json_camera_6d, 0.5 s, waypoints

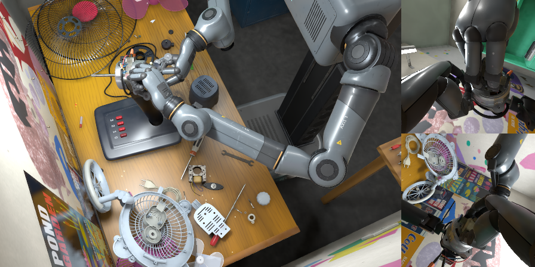R -132 -169 1119, -96 19 18, 12 93 -36, 29, tips 16 24 123, 26 70 125, 6 70 126, -14 43 57. L -188 -146 1073, -86 -14 49, 14 87 48, 0, tips 18 -36 106, 24 -48 106, 6 -44 68, -13 -41 61. Base. Camera 1384, 4 -38 -93
{"right": {"position": [-0.132, -0.169, 1.119], "rotation": [0.239, 0.327, 0.914, 0.116, 0.925, -0.361], "gripper": 0.029, "thumb": [0.016, 0.024, 0.123], "index": [0.026, 0.070, 0.125], "middle": [0.006, 0.070, 0.126], "ring": [-0.014, 0.043, 0.057]}, "left": {"position": [-0.188, -0.146, 1.073], "rotation": [0.492, -0.482, 0.725, 0.138, 0.866, 0.481], "gripper": 0.000, "thumb": [0.018, -0.036, 0.106], "index": [0.024, -0.048, 0.106], "middle": [0.006, -0.044, 0.068], "ring": [-0.013, -0.041, 0.061]}, "base": [0.000, 0.000, 0.000]}

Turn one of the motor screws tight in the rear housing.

{"right": {"position": [-0.130, -0.169, 1.118], "rotation": [0.240, 0.326, 0.914, 0.121, 0.924, -0.362], "gripper": 0.014, "thumb": [0.026, 0.080, 0.089], "index": [0.023, 0.037, 0.112], "middle": [0.006, 0.037, 0.109], "ring": [-0.013, 0.043, 0.057]}, "left": {"position": [-0.189, -0.150, 1.072], "rotation": [0.509, -0.324, 0.797, 0.120, 0.944, 0.307], "gripper": 0.001, "thumb": [0.019, -0.052, 0.099], "index": [0.023, -0.037, 0.100], "middle": [0.006, -0.044, 0.067], "ring": [-0.013, -0.042, 0.060]}, "base": [0.000, 0.000, 0.000]}
